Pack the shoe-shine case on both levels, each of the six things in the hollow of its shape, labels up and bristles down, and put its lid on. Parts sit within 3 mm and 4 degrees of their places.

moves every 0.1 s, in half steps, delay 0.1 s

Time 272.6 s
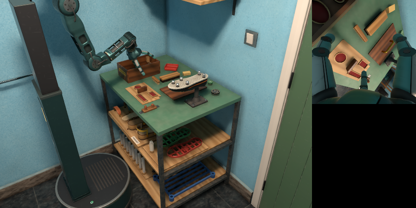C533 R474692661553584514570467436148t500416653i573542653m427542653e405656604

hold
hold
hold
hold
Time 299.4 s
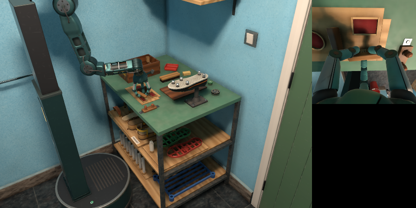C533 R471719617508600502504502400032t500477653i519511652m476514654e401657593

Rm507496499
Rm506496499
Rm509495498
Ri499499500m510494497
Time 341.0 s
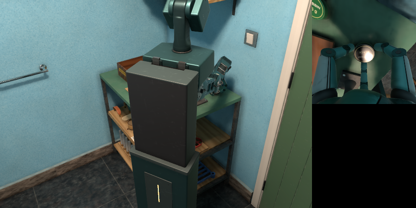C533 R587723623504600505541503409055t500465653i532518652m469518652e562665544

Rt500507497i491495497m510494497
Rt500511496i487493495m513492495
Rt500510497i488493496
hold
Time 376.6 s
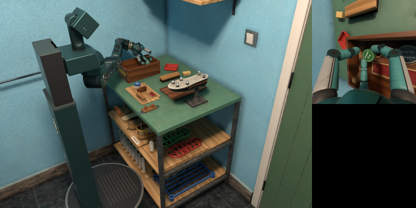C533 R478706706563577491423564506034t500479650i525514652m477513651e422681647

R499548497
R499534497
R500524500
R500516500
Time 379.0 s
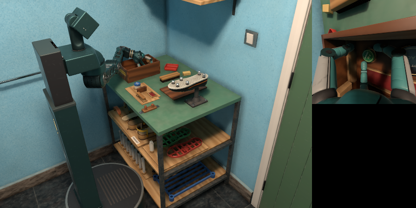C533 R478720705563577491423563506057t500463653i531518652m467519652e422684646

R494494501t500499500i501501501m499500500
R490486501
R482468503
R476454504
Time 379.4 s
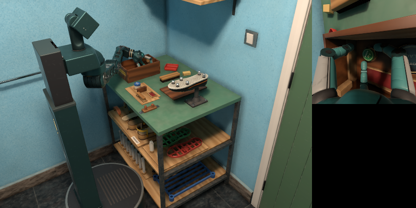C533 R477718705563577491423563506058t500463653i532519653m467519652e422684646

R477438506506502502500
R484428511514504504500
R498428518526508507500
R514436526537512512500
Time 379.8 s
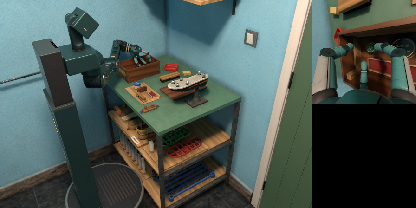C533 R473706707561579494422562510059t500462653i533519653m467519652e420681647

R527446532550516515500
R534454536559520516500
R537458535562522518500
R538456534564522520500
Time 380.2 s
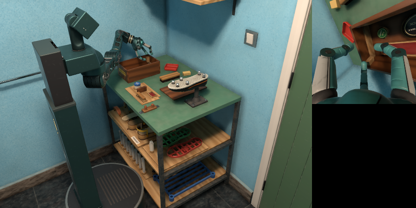C533 R477694714554583516419545538059t500462653i533519653m467519652e425670648

R539454532564524520500
R542454532562526518500
R545456526562528518500
R545456522562528518500
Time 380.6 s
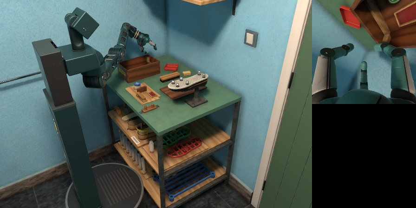C533 R485684722548576545425508566059t500462653i533519653m467519652e432664647

R549458517559530519500
R552460512559532519500
R553464506558532521500
R554468501557534522500
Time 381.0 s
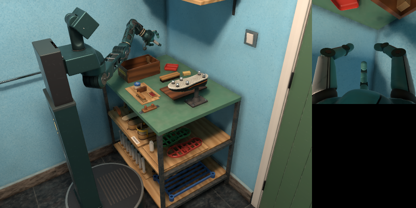C533 R496675727551558564443466575059t500462653i533519653m467519652e439662646

R554474497554536523500
R556478491554536523500
R556486486554536523500
R558494480553538525500
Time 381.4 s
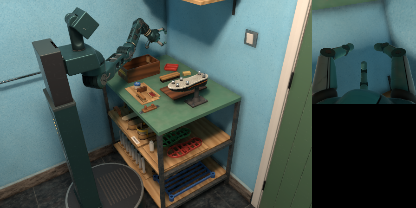C533 R508668727560539570471429565059t500462653i533519653m467519652e446663643

R557504477551538528500
R556510472550538530500
R552520467547540530500
R552528464546540532500
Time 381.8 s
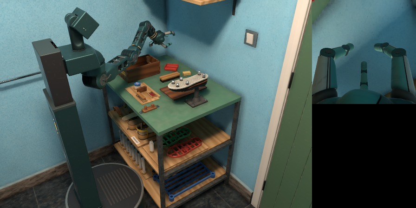C533 R520669722573527563504407536059t500462653i533519653m467519652e453667640

R548538462545540534500
R545546460545542534500
R540554457544542535500
R534562455542540539500
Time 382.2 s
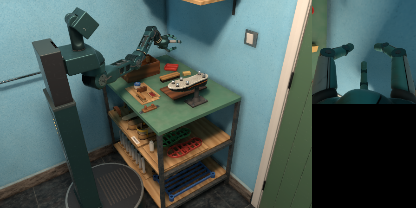C533 R531676714583528548533406498059t500462653i533519653m467519652e459674636

R528570454539540539500
R523574453538542541500
R516582453537542543500
R510582454535540542500
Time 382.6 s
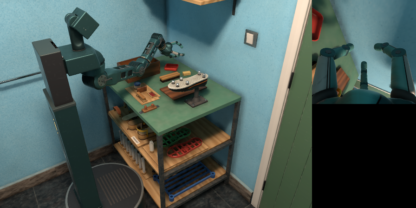C533 R537691703585542531552425459059t500462653i533519653m467519652e463684631

R504578460532536539500
R500568467526530533500
R499550476518522524500
R498532484511514516500
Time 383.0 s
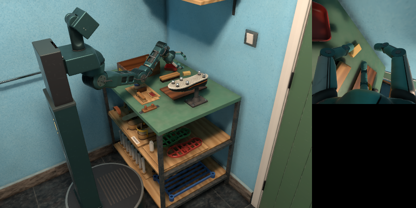C533 R539708694578560521554454430059t500462653i533519653m467519652e465694624

R498516492506506509500
hold
hold
hold
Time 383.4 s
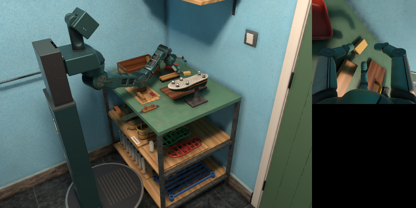C533 R538713692574565519553462424059t500462653i533519653m467519652e466697622

hold
hold
hold
hold
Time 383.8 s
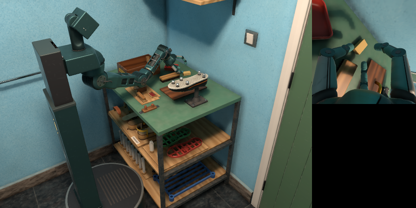C533 R538713692574565519553462424059t500462653i533519653m467519652e466697622

hold
R506504502
R515510503
R526520505
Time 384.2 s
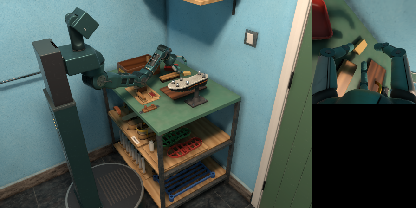C533 R539713692574564519553462424059t500462653i533519653m467519652e466697622

R531524508
R531524508
R527522506
R521516504
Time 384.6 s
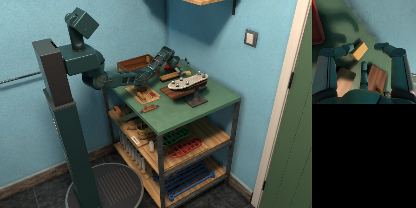C533 R544718694574565519553462424059t500462653i533519653m467519652e469692623

R512510503
hold
R500502500
hold
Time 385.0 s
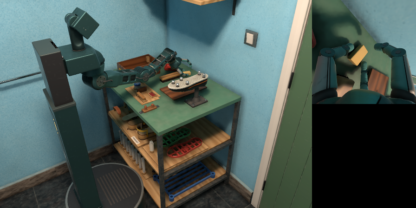C533 R548720695574564519553462424059t500462653i533519653m467519652e470689623

hold
R503502499t500504500i497498500m502499500
R506506502t500509500i492495500m507496500
Rt500513500i489494500m510494500
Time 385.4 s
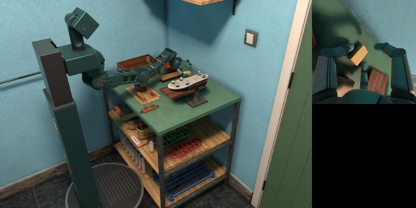C533 R548721694574564519553462424058t500463653i532519653m467519652e470689623

Rt500511500i490494500m510494500
Rt500506500i495497500m504498500
Rt500503500i497498500m504497500
Rt500503499i497498499m503498499
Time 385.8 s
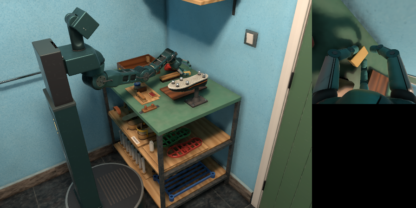C533 R548721695574565519553462424034t500475653i522512653m476514653e470688623

Rt500506497i493496497m507496497
Rt500509496i490494495m511494495
Rt500508497i493496496m509495496
Rt500509497i494497497m511494496
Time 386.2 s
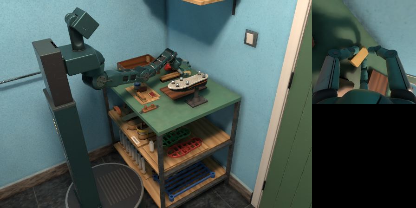C533 R548721695574565519553462424028t500477652i515509650m478513652e470688623

hold
hold
hold
R500496500t500506498i502501502m508495497
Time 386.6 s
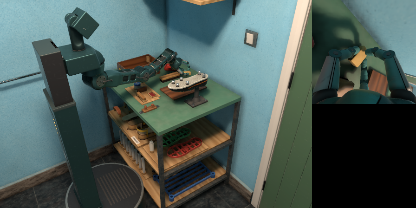C533 R548721695574565519553462424023t500478652i510506648m478513652e470688623

R500490500t500504498i504502502m507496497
R500478500t500504499i505503503m506497498
R500464500t500503499i505503502m505498498
R500456500
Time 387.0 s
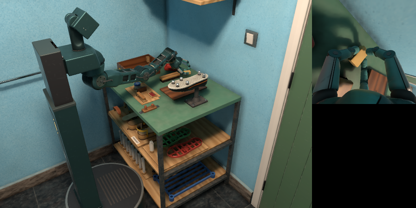C533 R548719695574564519553462424026t500477652i513507650m478513652e471688623

R500454500498502499500
R500460500
R498472499500500500500t500505498i498499499m506497498
R500486500t500506498m507496498
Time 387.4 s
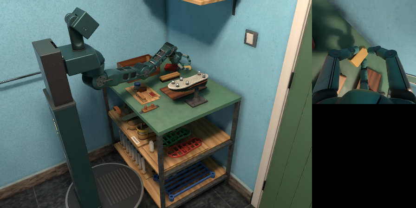C533 R548710695574564518552461424029t500477653i516509651m477513652e471683624

Ri497498499m507496497
R500500500m508496497
Rm507496497
Rt500505498i501500500m506497498
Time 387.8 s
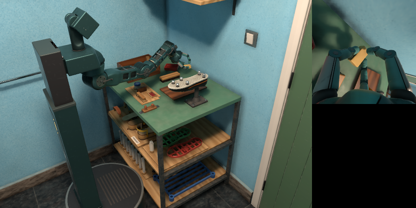C533 R548708695574564519552461424026t500477653i514508650m478513652e471682624

Rt500503499i503502501m505498499
R500494500m504498499
R500484500e500486500
R500470500e500472500
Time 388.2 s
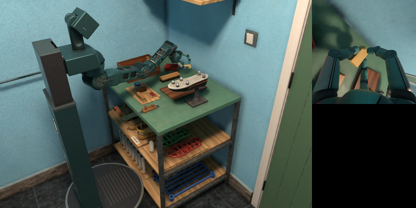C533 R548708695574564519552461424028t500477653i515509650m477513653e471682624

R500460500m505498498e498462499
R498454499m505498498e500458500
R498452499m505498498e500456500
R500452500m506498498e500456500
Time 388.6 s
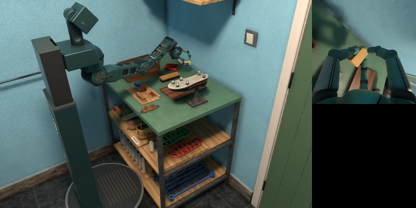C533 R548700695574564519552461424029t500477653i516509651m477513653e472675624

R500460500i499500500m506497498e500460500
R500462500t500504498m507497497e500462500
R500466500m507497497e500466500
R500466500m506497498e500466500
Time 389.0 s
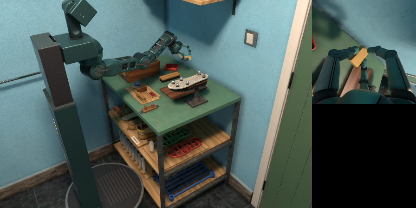C533 R548691695574564519552461424028t500477653i516509651m477513652e472666624

R500464500t500505498i499499499m506497498e498464499
R500462500t500507498i497498499m508496497e500462500
R500464500t500508497i496497498m510495496e500464500
R500468500t500508497i496497498m511495496e500468500
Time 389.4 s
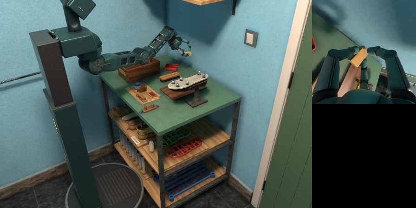C533 R548683695574564519552461424027t500477652i515508650m478513652e472658624

R500468500m511495496e498470499
R500464500t500507498i499500500m510495497e500466500
R500466500t500506498i501501501m509496497e499466497
R499466497i502501501m508496497e498466499
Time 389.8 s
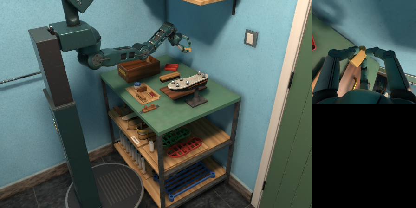C533 R548676695574564519552461424024t500477652i511506648m478513652e472651625

R499460497t500504498i503502501m507498497e500460500
R500456500i504502502m506498498e500456500
R500458500t500503499i504502502m505499498e500458500
R500460500i502501501m505498498e500462500
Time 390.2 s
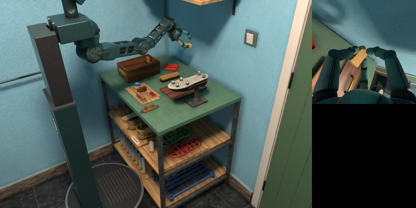C533 R548667695574564519552461424026t500477652i514508650m478513652e472643624

R500466500t500505498i499500499m507497497e500466500
R500476500m507497498e498470499
R500486500m507497498e499480497
Rt500506498i498499499m508497497
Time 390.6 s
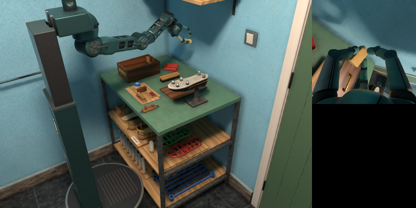C533 R548660695574564519552461424027t500477652i515508650m478513652e472635624

Rt500507498i497498499m510495496
Rm511495496
Rt500507497m510496496
Rt500506498i501500500m509496497
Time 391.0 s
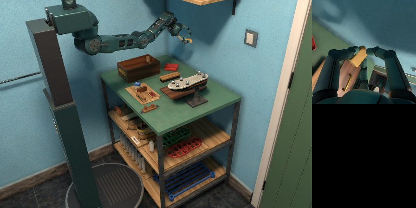C533 R548660695574564519553461424025t500477653i512507649m478513652e472634624

R495504497500502500500t500505498i503502501m507498498
R488512490497506501500t500503499i504502502m505498498
R477528480493512503500i504502502m505499499
R465538470491520503500m505499498
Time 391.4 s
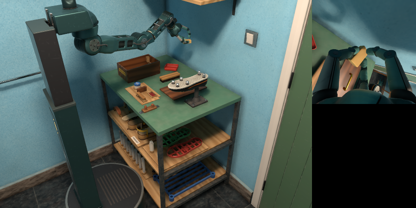C533 R547661694575565517551461424027t500477653i514508650m478513652e471637624

R453552455488528504500m505498498
R440562442487536506500m505498498
R432568432487542506500m506498498
R426568426488544504500t500504498i499499499m506498498
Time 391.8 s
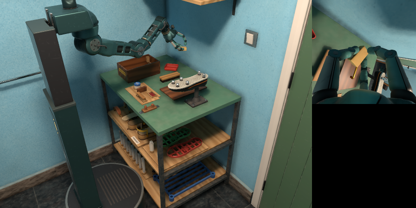C533 R538672684574568497537456418029t500477653i516509651m477513652e463650624

R423566420492546502500t500505498m507498498
R423562417494548501500m507498497
R422558414497548498500t500506498i497498499m509496497
R420556413498548496500t500507497i496498498m511495496
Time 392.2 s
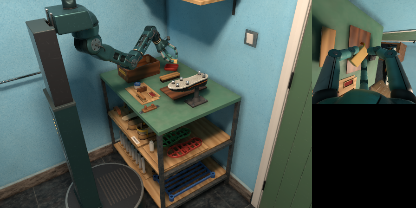C533 R522686666567568470510452413028t500477652i515509650m477513652e452667619

R421552411499546494500t500508497i495497498m511495496
R421548411503546492500i497498499m510496496
R421546411504546491500i499500500m510496496
R424544411505544489500t500506498i501501501m509496497
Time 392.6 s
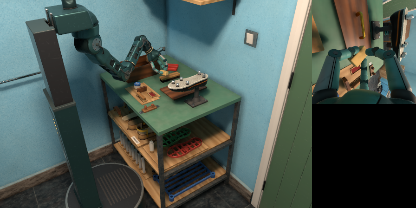C533 R505697647556566450479453414024t500477652i511506648m478513652e440681609

R434536422505540489500i503502501m508497497
R445528434504532491500t500505499m507498498
R460522451504524493500t500504498i503502501m506498498
R474516467503516495500i503502501m505498498
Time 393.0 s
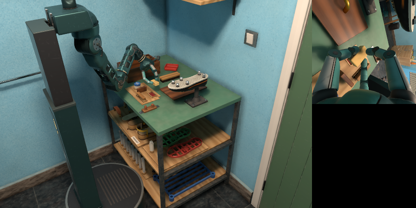C533 R490705629545565438452459422026t500477653i513507649m478513652e431690598

R486508481499510497500t500504498m505499498
Rt500505499i500500501m506498498
R498500499t500508497i496497498m511495496
Rt500509497i494497497m512495495
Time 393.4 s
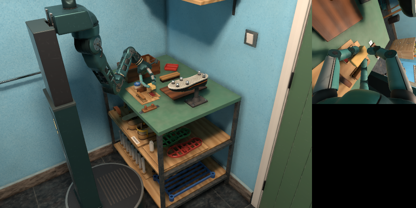C533 R486707624541565436445461426028t500477652i515509650m477513652e429692594

Rm512495496
Rt500507498i499499500m510496497
Rt500506498i502501501m509496497
Rt500505498i503502502m508497497
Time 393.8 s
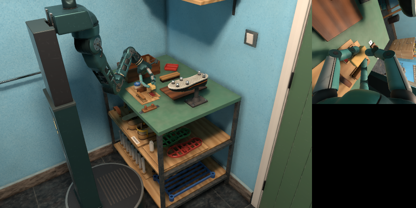C533 R486707624541564435445461426023t500478652i510506648m478513652e429692594

Rt500504498i504502502m507498498
Rt500503499i504502502m505499498
Rt500503499i504502502m504499499
Rm504499499
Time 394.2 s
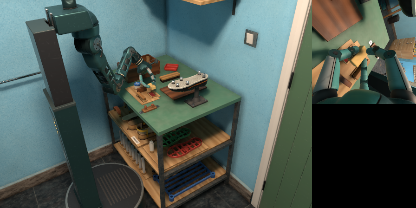C533 R486707624541564435445461426027t500477653i514508650m478513652e429692594

Rm505499499
R500506500503500502500m505499498
R500516500507500504500m505499498
R502528497510500506500m505499498
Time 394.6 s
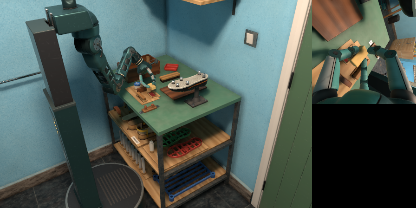C533 R486708625541565436445461426029t500477653i516509651m477513653e429692594

R502540497512498508500m505499499
R502542497512498508500t500504498i499499499m506498498
R501534498t500505498m507498498
R501522498m506498498
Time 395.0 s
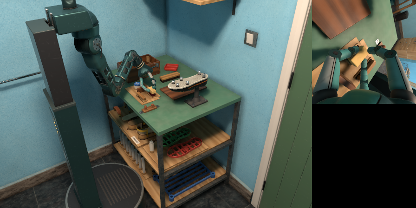C533 R486715624537572442448464423029t500477653i516509651m477513652e428694590

R501514498498500499500t500505498i498499499m508497497
R500510500493500496500t500507498i496498499m510496497
R498510503488500492500m511496496
R497508505488500492500i497498499m511496496
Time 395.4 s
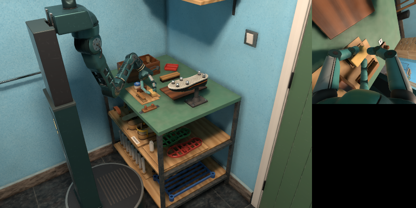C533 R486719624538571441447464423027t500477652i514508650m478513652e428694589

R497506505492500495500t500506498i499500500m509497497
R498504503495500497500t500505499i502501501m507498498
Rt500503498i504502501m506499498
Rt500501500i507504503m501500500
